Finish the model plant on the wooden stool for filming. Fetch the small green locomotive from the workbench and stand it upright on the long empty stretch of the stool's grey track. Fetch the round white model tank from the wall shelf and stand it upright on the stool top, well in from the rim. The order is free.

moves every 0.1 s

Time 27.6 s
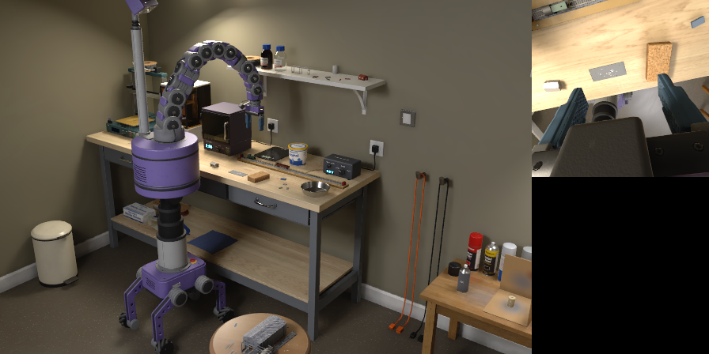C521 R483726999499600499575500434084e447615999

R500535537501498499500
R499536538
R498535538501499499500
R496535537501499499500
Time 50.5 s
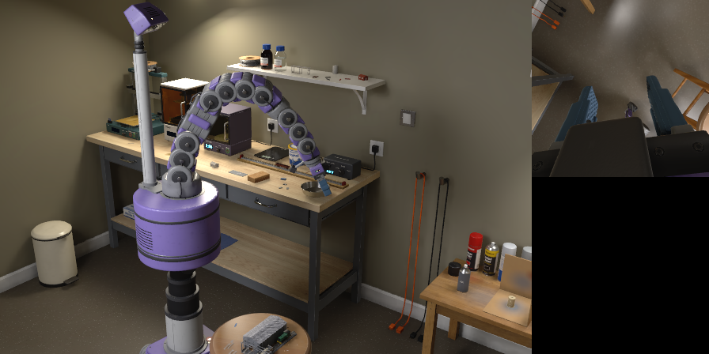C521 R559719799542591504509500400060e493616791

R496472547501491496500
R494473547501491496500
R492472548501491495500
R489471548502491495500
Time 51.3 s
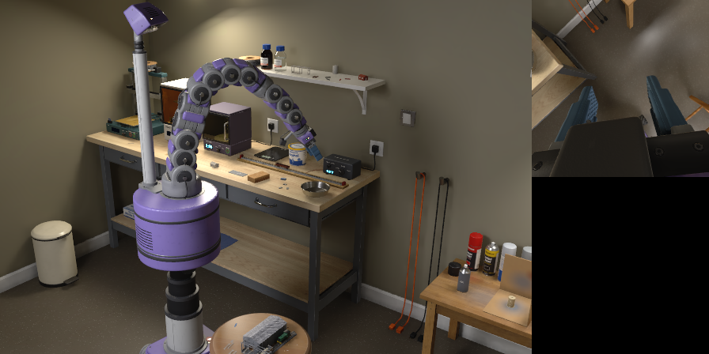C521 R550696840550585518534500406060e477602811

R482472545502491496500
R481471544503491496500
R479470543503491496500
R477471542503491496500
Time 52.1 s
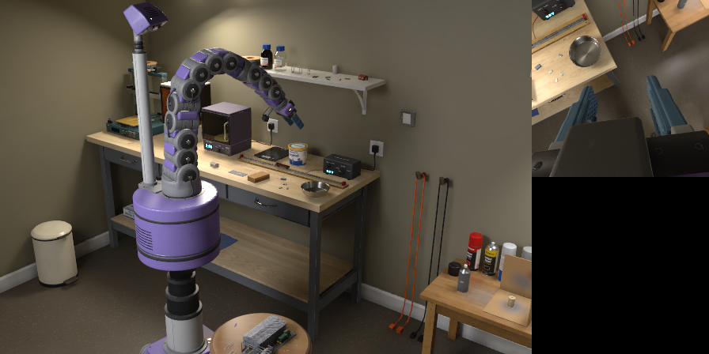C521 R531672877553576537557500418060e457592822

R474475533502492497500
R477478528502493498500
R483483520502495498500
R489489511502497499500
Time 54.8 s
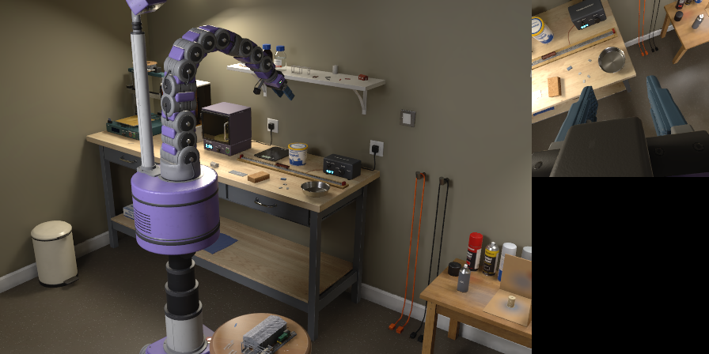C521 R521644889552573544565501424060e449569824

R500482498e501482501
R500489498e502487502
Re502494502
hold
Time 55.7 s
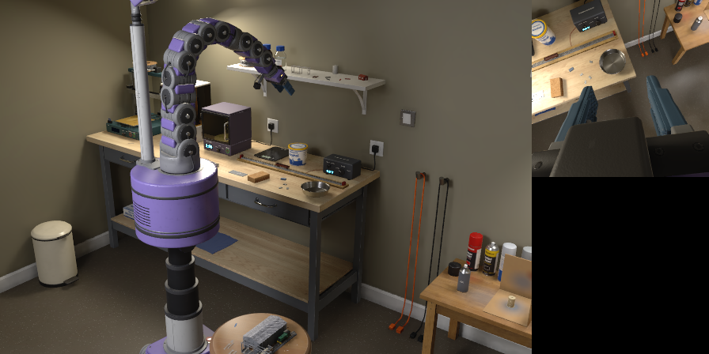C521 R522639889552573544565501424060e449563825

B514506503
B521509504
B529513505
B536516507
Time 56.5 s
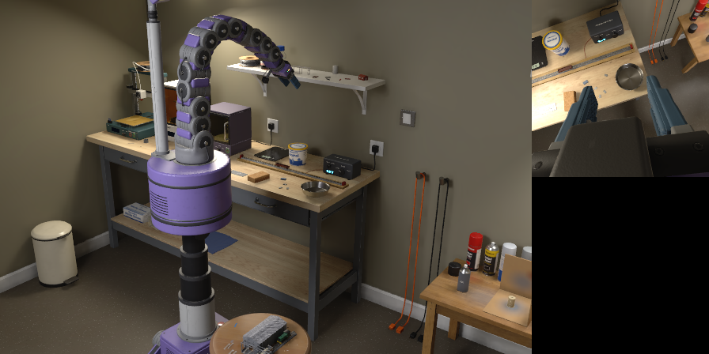C521 R530639923550573546568501426060e460563857

B560525511
B563527512
B563528512
B564528512
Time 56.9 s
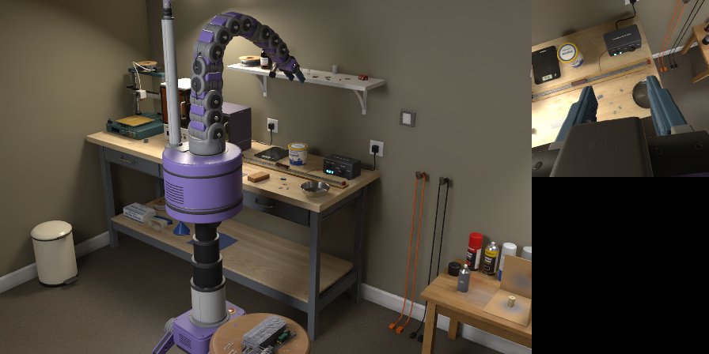C521 R538639955548573548570501429060e470563886

B563527511
B563527511
B561527511
B558525511
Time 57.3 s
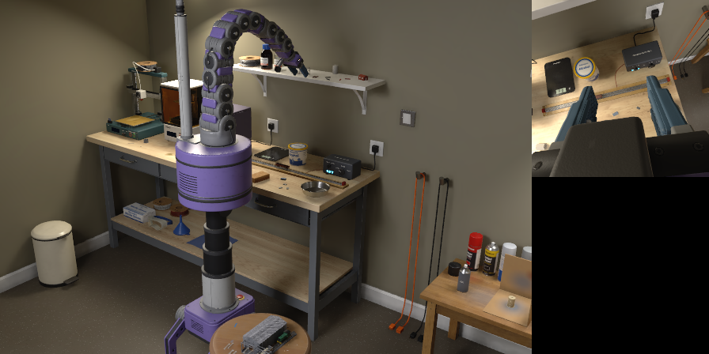C521 R544639987546573550573501431060e478563916

B554523510
B550521509
B544519508
B538517508
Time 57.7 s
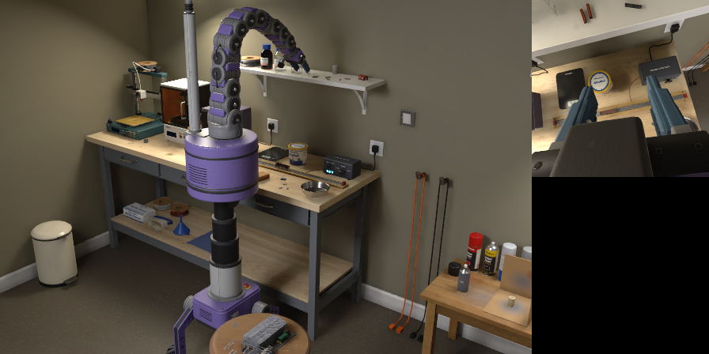C521 R547639999545573551575500433060e484563940

B532514506
B525510504
B518507503
B510505502
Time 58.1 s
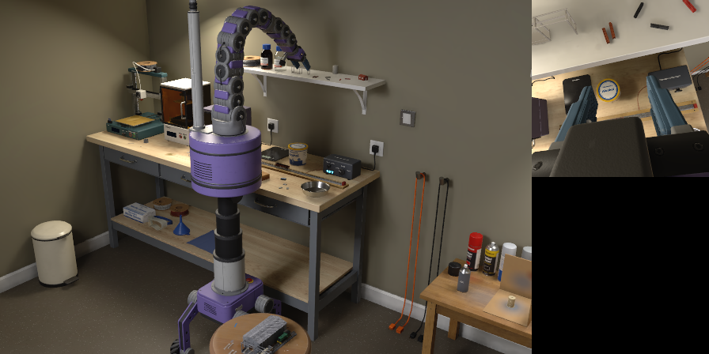C521 R549639999544573552576500434060e487563952

hold
hold
hold
hold
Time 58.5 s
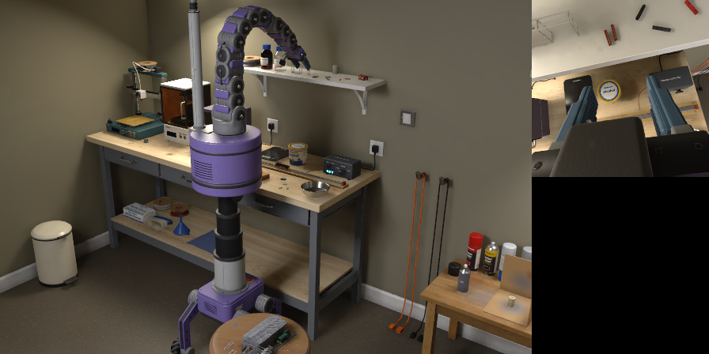C521 R549638999544573552576501435060e487563953

hold
hold
hold
hold
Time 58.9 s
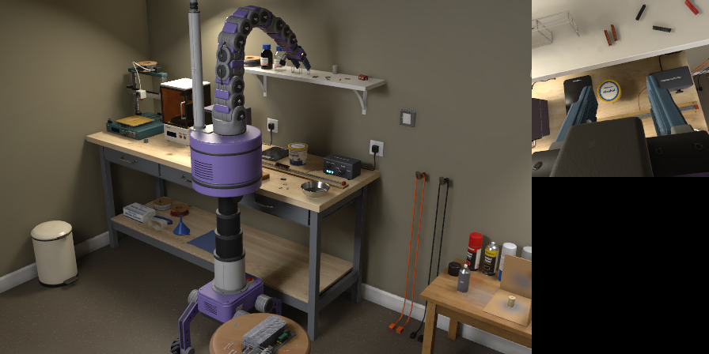C521 R549639999544573552576501435060e487563954

R504499503
R509499508
R517499515500499500500
R524499522
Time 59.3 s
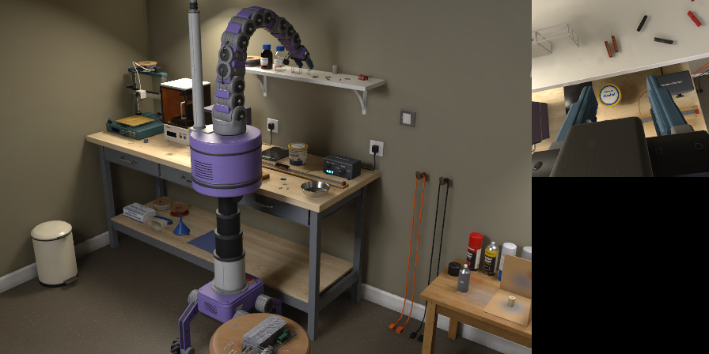C521 R554639999544574552576501435060e492565957

R530499529
R533500533500499499500
R535500535501498499500
R536498534
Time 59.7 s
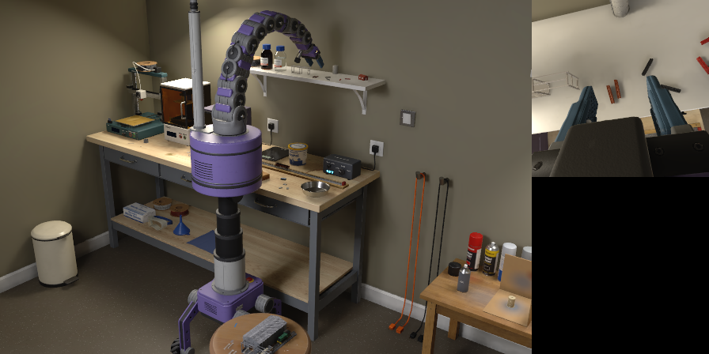C521 R570640999542574552577501437060e505571969

R536499533501499499500
R535499533501499499500
R531500531501499499500
R526498526501499498500
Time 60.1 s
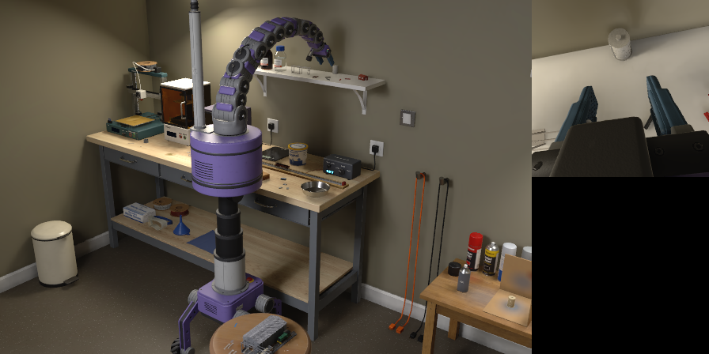C521 R585640999541574553579501438060e517581983

R519498518
R511499510
R504497504501500499500
hold
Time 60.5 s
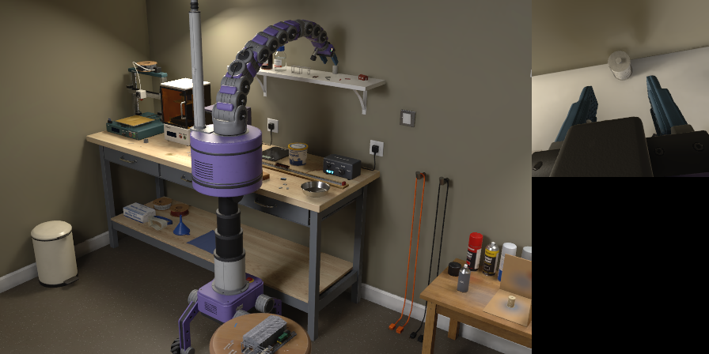C521 R589640999542574553579500438060e521586989

hold
hold
R502502501500500500497
R504505503500500500495
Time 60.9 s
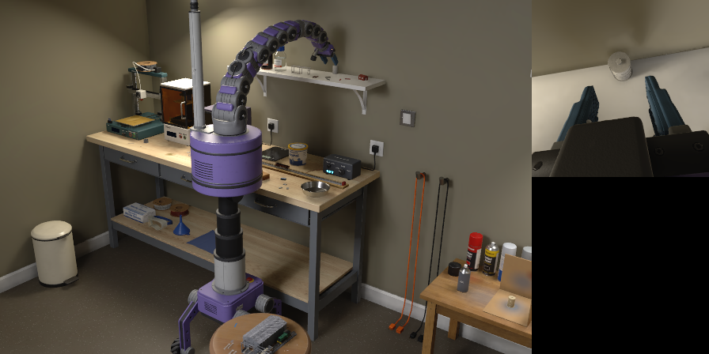C521 R590641999542574553579500438055e522587990

R507510507
R508513509
R507513509501500499500
R506511508501500499497
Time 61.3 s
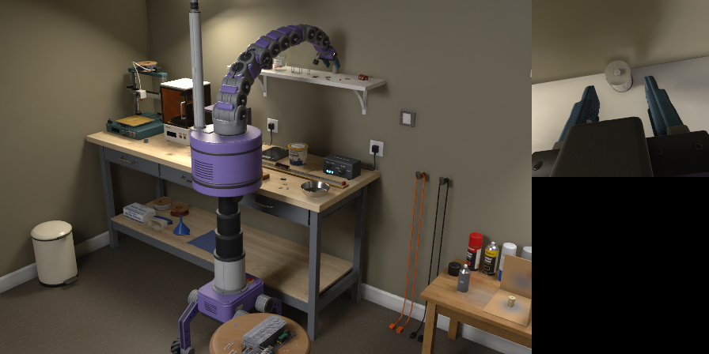C521 R593647999542573554579500438052e524593994

R506510507
R506509507
R504506506
R502503502
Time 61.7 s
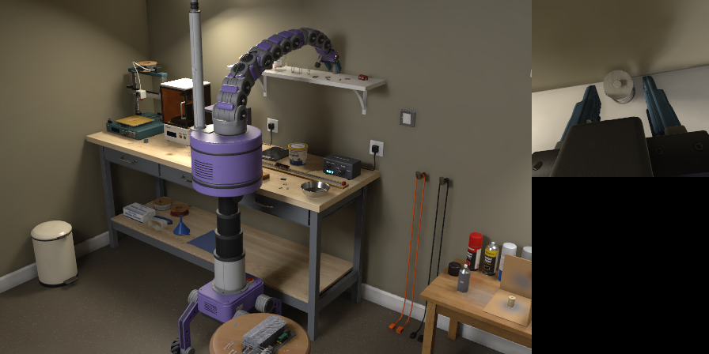C521 R596651999542573554579500438052e526598998

R500501500
R500500499
R500499498500500500460
R499499498500500500460
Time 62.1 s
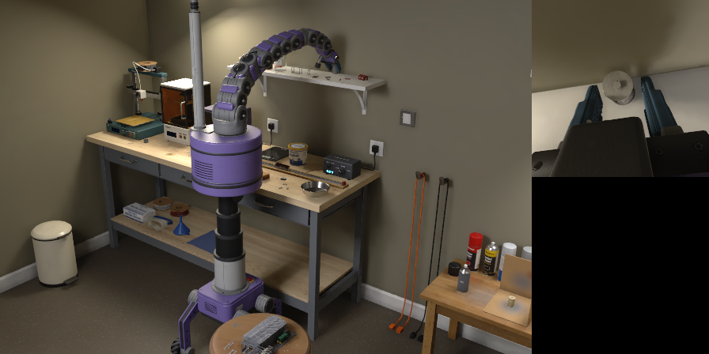C521 R596652999542573554579500438043e527599998

R499498499500500500460
R499498499500500500461
hold
hold
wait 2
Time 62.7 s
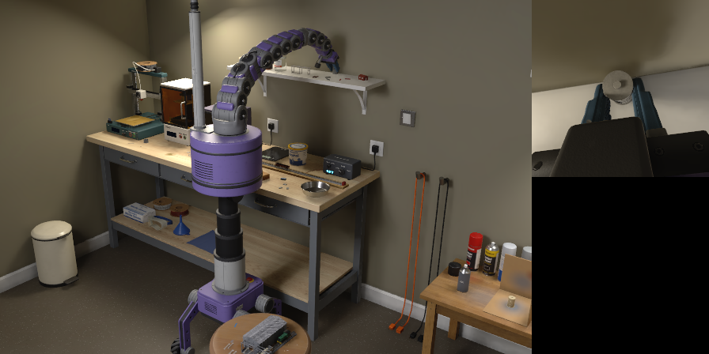C521 R596651999542573554579500438029e527599998

R499495498
R498491497
R495485493
R491480489
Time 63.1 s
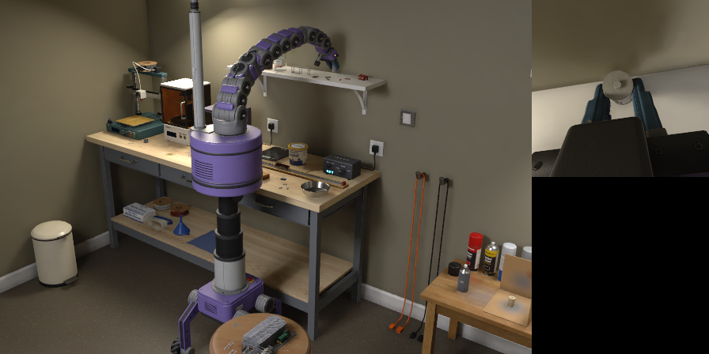C521 R595647999542573554579500438029e526596997

R484477482
R479478476
R473484470
R469490465
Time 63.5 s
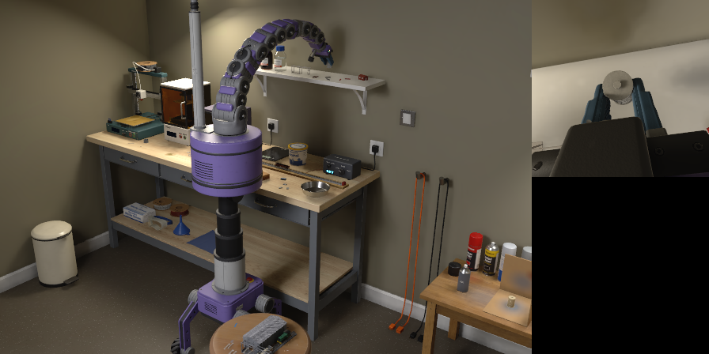C521 R585640999543572554579500438029e519583986

R467493462
R465496460
R464499460
R464500460
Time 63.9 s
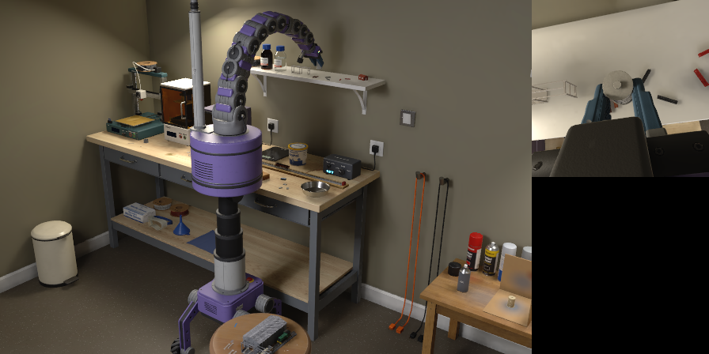C521 R569639999543572554579500438029e507572969

R468500459
R474499460499501501500
R488499460499504501500
R503500460499506501500
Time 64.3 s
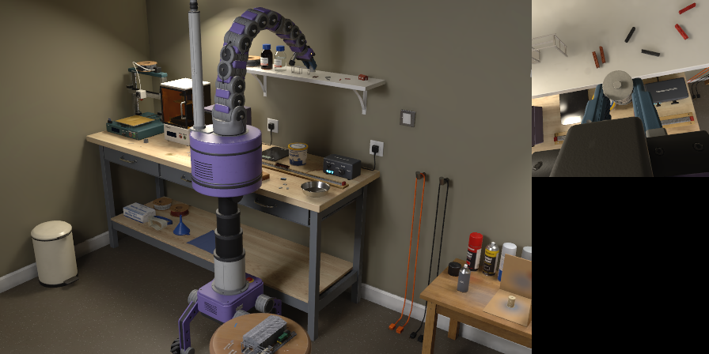C521 R561639999545572552576500435029e498566955

R519502460500509501500
R530505459500511501500
R534511459500511500500
R532515459500511500500
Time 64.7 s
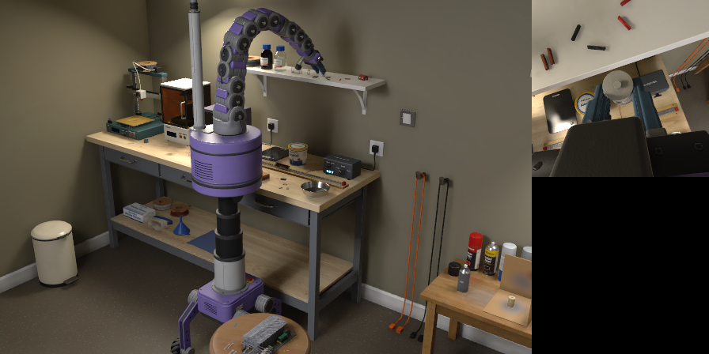C521 R573643999551573546566501425029e500566947

R529519457499512500500
R527522457499511500500
R525524457500511500500
R523524456500511500500
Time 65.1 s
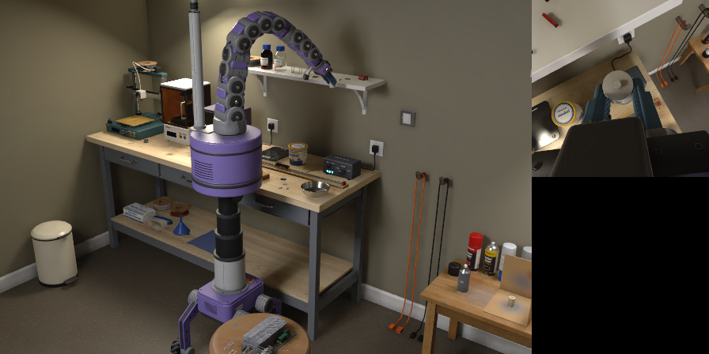C521 R585654992558573537553501415029e507570943

R522522455499511499500
R520523454499511500500
R518524454500511500500
R517524453500511500500
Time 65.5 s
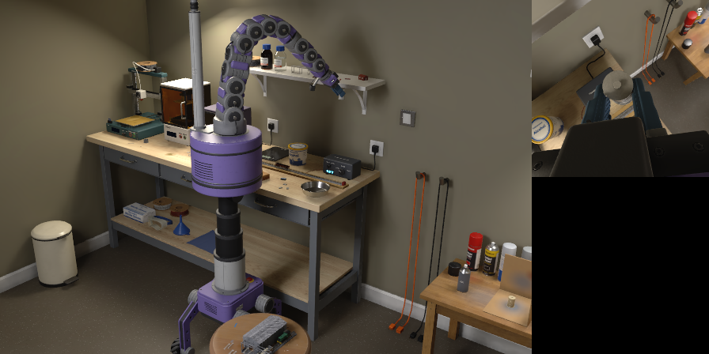C521 R594664972563573527539501408029e513575938

R514524452499511500500
R513523452499511499500
R511523452500512499500
R509523451500512500500
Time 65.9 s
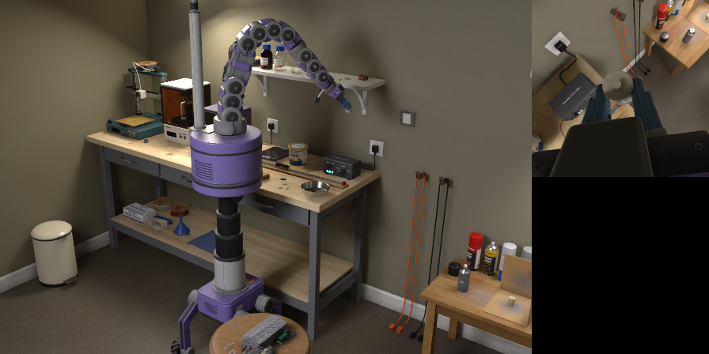C521 R600675951566573516523501403029e519581933

R508524450500511500500
R505525450499511500500
R503524450499511500500
R502522452500511500500
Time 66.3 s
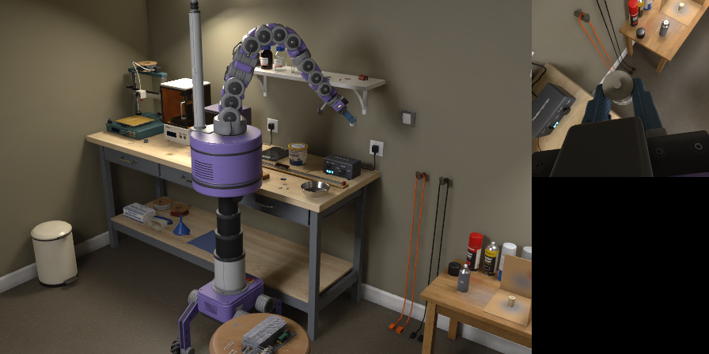C521 R603687930568573506507501400029e526588926

R500523450500511500500e514518488
R499523451499511499500e514519489
R497521456499510499500e512517487
R496517462499509500500e511514488
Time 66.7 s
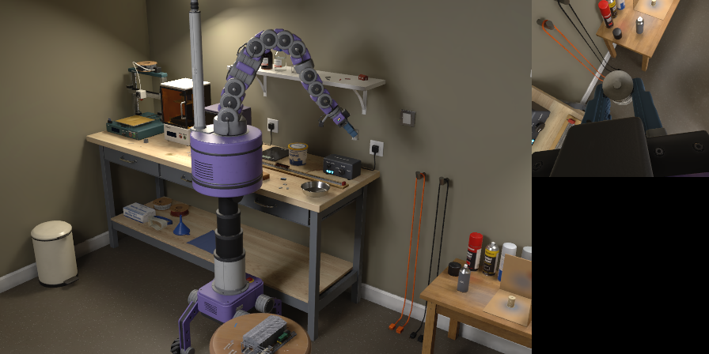C521 R603697910568573495493500400029e532596918

R497512471500507500500e508511491
R497507482500504500500
R497503492
hold
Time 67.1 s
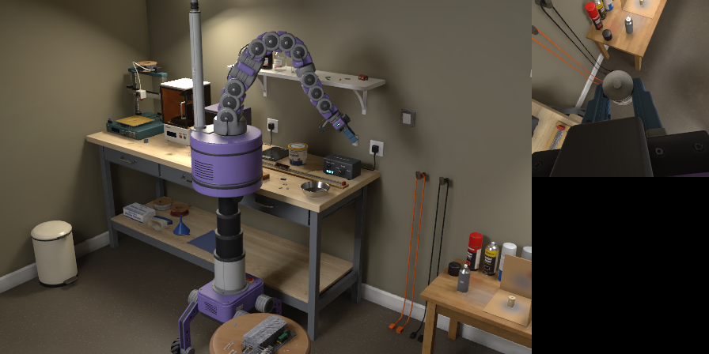C521 R602700903568573492488500401029e534599915

hold
hold
R498499499
hold
R497499500
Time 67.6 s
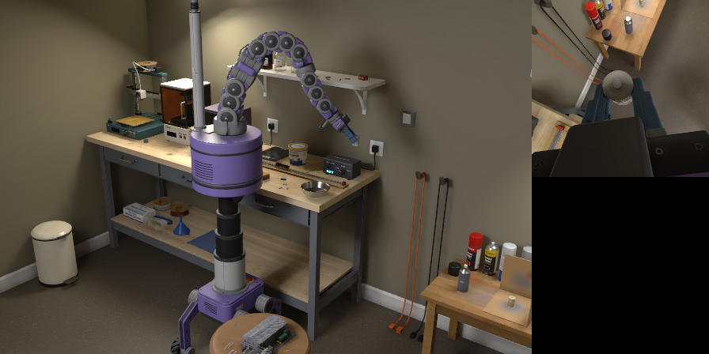C521 R602700903568573492488500401029e534599915

hold
R497498500
hold
hold
hold
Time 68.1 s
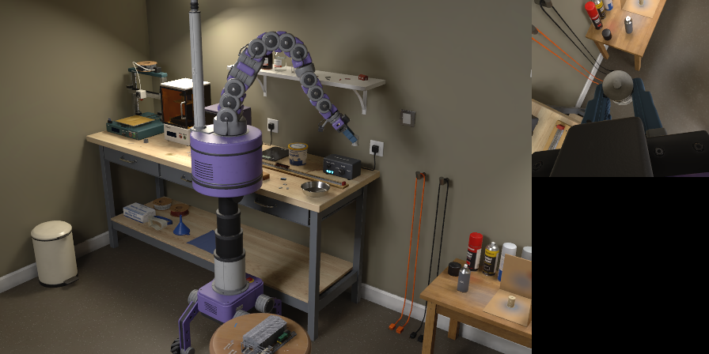C521 R602700903568573492488500401029e534599915

B496499499
B488496497
B478494495
B469491493
